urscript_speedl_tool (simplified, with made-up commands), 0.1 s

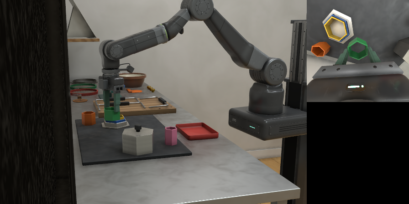R -163 317 1390, 0 100 -1, 64 -1 -77, 59. Camera 429, 0 21 98, 100 0 0

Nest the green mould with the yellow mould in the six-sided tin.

speedl(in_tool([0.142, -0.155, -0.010, -0.03, -0.01, -0.03]), a=5)
rq_move(129)
